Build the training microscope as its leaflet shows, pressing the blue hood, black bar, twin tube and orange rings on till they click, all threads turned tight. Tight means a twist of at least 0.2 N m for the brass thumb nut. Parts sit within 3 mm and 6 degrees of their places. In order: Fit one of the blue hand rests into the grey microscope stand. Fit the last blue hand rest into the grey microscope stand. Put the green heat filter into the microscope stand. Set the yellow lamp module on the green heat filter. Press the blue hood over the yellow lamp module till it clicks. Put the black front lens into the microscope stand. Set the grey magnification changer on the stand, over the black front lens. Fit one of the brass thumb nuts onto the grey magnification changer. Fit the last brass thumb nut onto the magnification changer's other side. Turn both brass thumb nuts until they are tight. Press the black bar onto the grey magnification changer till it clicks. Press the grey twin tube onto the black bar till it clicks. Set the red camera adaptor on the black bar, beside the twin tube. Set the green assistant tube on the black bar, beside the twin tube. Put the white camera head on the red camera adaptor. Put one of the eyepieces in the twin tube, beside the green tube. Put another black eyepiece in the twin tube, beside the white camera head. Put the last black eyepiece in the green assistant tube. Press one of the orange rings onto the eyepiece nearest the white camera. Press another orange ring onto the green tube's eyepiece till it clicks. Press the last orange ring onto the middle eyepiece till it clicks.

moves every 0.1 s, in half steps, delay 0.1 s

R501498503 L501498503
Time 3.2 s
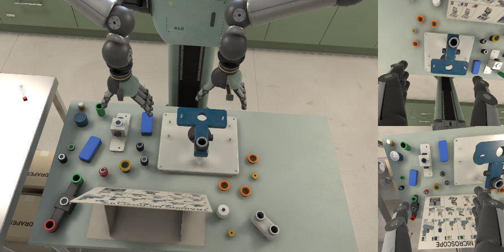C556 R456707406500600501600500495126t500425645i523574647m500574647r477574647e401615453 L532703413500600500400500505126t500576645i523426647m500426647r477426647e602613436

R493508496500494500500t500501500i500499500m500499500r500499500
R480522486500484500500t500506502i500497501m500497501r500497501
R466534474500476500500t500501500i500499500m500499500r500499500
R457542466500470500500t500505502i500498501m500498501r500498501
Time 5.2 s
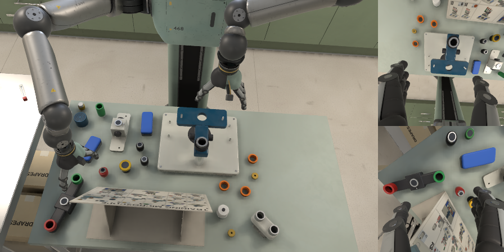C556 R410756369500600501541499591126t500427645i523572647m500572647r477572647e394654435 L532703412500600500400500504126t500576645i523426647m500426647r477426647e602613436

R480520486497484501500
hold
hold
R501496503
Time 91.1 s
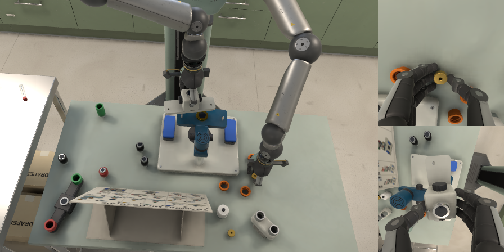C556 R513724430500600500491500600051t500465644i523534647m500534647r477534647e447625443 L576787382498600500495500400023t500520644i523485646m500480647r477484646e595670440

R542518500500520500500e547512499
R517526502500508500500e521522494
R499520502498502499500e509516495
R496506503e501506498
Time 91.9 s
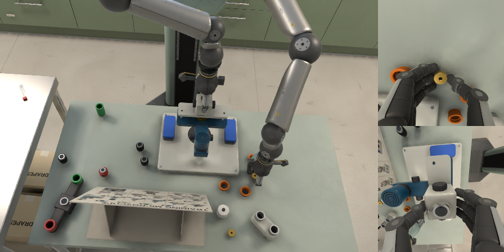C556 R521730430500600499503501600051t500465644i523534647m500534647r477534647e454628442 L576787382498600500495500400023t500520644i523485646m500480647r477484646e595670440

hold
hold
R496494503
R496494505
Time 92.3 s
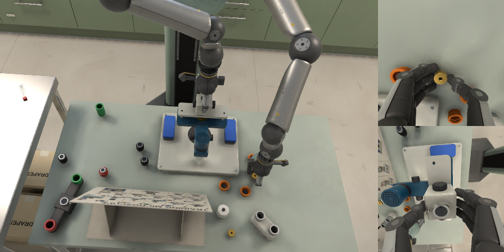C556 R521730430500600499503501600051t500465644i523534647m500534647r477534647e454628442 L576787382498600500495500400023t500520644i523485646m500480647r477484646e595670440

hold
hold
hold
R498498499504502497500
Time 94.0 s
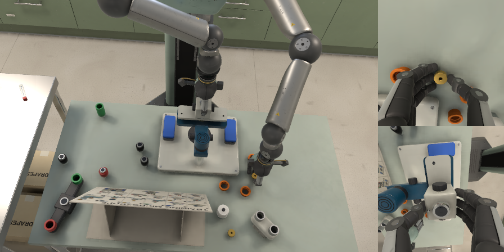C556 R521735429501600503504497600051t500465644i523534647m500534647r477534647e453632441 L576787382498600500495500400023t500520644i523485646m500480647r477484646e595670440

R498496504
R499510502
R497528501t500530491i500482496m500482496r500482496
R496520503t500510498i500494499m500494499r500494499
Rt500499500i500501500m500501500r500501500
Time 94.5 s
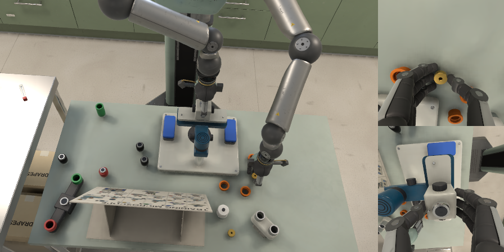C556 R521739430501600503504497600052t500465644i523534647m500534647r477534647e454634440 L576787382498600500495500400023t500520644i523485646m500480647r477484646e595670440

hold
hold
Rt500500499i500501500m500501500r500501500
Rt500498500i500503500m500503500r500503500
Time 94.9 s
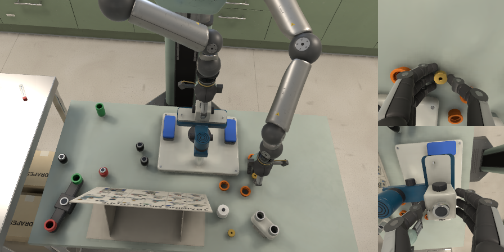C556 R521739430501600503504497600056t500462644i523536647m500536647r477536647e454634440 L576787382498600500495500400023t500520644i523485646m500480647r477484646e595670440

Rt500494500i500507500m500507500r500507500
Rt500491501i500508500m500508500r500508500
Rt500493501i500505500m500505500r500505500
hold
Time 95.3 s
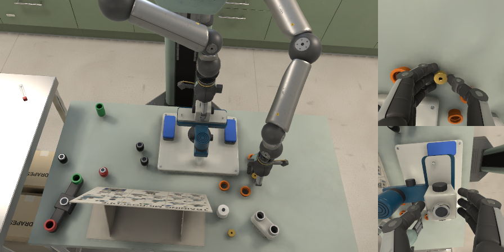C556 R521739430501600503504497600070t500456645i523544647m500543647r477543647e454634440 L576787382498600500495500400023t500520644i523485646m500480647r477484646e595670440

Rt500499500
R499494502
R499474502
R496454503e496468507
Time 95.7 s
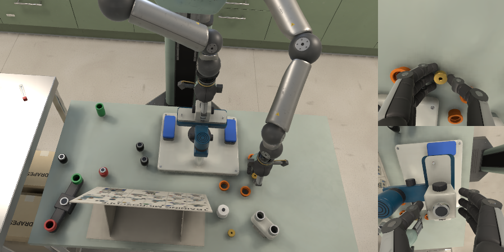C556 R521736429501600503504497600071t500455645i523544647m500544647r477544647e454633441 L576787382498600500495500400023t500520644i523485646m500480647r477484646e595670440

R491452505
R481462506500496500500
R452480512500492500500
R423494516500488500500
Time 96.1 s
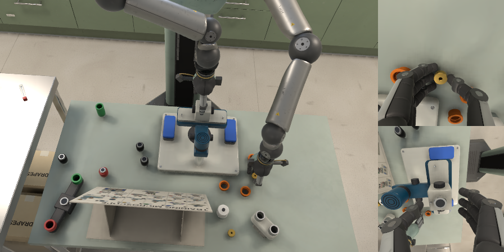C556 R516729431501600503501497600071t500455645i523544647m500544647r477544647e448627442 L576787382498600500495500400023t500520644i523485646m500480647r477484646e595670440

R405504521500484500500
R397510523498484499500
R398512526498484499500e412496517
R399514524500484500500e413494522
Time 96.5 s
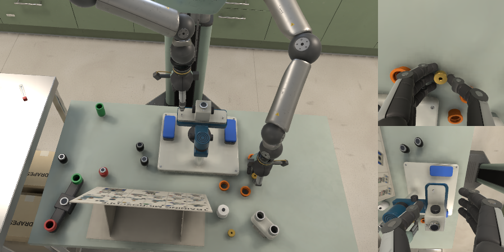C556 R494731435502600502489498599071t500455645i523544647m500544647r477544647e428626445 L575787382498600500495500400023t500520644i523485646m500480647r477484646e595670440

R400514522499484502500
R397516523499482502500
R399516524499482502500
R397516523500484500500
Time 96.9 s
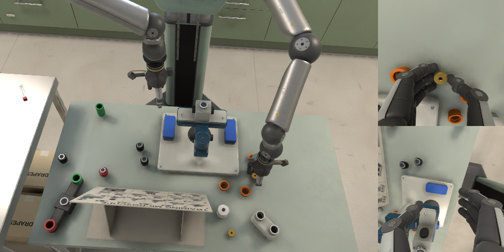C556 R472734441501600501476499597071t500455645i523544647m500544647r477544647e408626452 L576787382498600500495500400023t500520644i523485646m500480647r477484646e595670440

R400516522500484500500
R399518524499484502500e418510554
R402518523499484502500e423514558
R402518523499484502500e416538568
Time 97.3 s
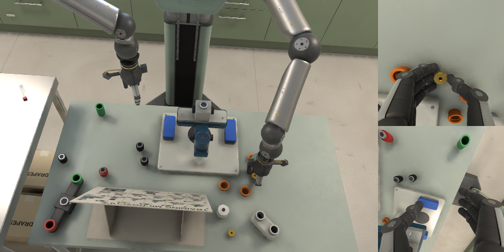C556 R450738446501600501464500593071t500455645i523544647m500544647r477544647e389630465 L575787382498600500495500400023t500520644i523485646m500480647r477484646e595670440

R399518524499484502500e415544579
R404518524499484502500
R422514518499486502500
R442510514499490502500
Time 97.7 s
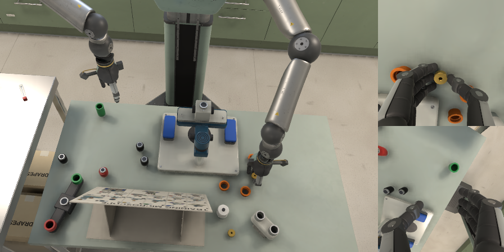C556 R430742450501600500453500588071t500455645i523544647m500544647r477544647e372638482 L575787382498600500495500400023t500520644i523485646m500480647r477484646e595670440

R471504508
hold
R502498501
hold
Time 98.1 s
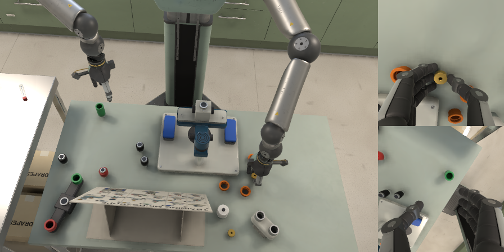C556 R426743451501600500452500587071t500455645i523544647m500544647r477544647e370639486 L575787382498600500495500400023t500520644i523485646m500480647r477484646e595670440

hold
hold
hold
R504498502
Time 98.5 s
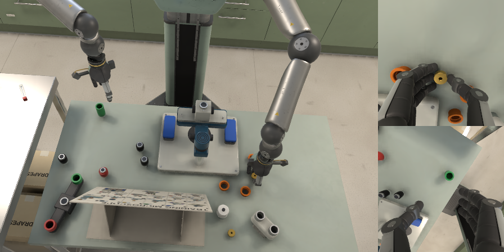C556 R426743451500600500452500588071t500455645i523544647m500544647r477544647e370639486 L575787382498600500495500400023t500520644i523485646m500480647r477484646e595670440

hold
R502498501
hold
hold
L501468503
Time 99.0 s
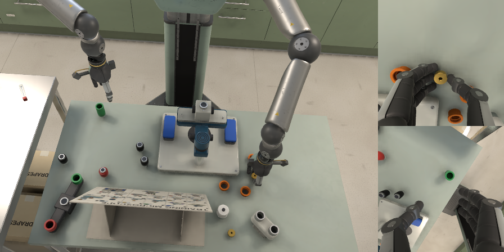C556 R427743451500600500452500588071t500455645i523544647m500544647r477544647e370639486 L575787382498600500495500400023t500520644i523485646m500480647r477484646e595670440

L498434504
L492410507
L482398514e521430502
Re499506497 L473396518501500498500e516432503
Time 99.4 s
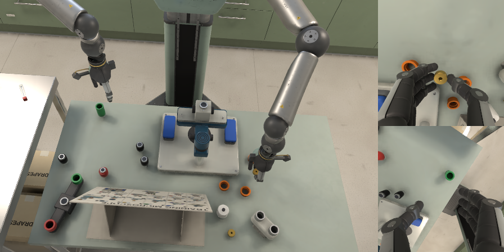C556 R427743451500600500452500588071t500455645i523544647m500544647r477544647e370639486 L574772383498600500495500400023t500520644i523485646m500480647r477484646e602658441

L464398523
L456402527
L447408532
L440416537
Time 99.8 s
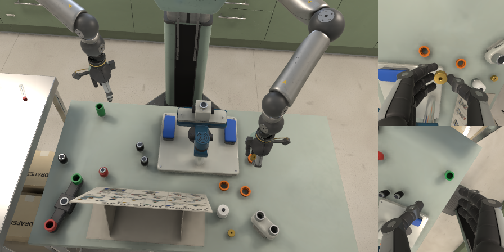C556 R426743451500600500452500588071t500455645i523544647m500544647r477544647e370640486 L565750388499600499495499400023t500520644i523485646m500480647r477484646e605645443

L434420539
L428428543e472452493
L424436546e461442492
L419442547e455448492
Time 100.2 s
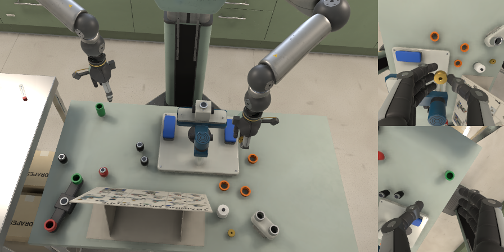C556 R427743451500600500452500588071t500455645i523544647m500544647r477544647e370640486 L550733397499600500495500400023t500520644i523485646m500480647r477484646e601634443

L416448550503500499500e451452492
L415456552e445462489
L411464555e444472488
L408474556e440482486
